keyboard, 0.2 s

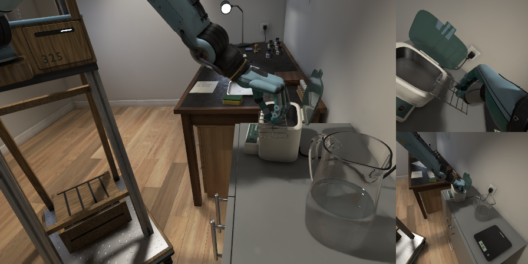R 165 282 543, 18 98 -7, 95 -19 -25, 0, tips 15 40 125, 22 54 125, 4 55 125, -13 49 122, -28 51 109. Camera 459, -5 50 86, 100 10 0

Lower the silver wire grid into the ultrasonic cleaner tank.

> d18 r1 w34 e1
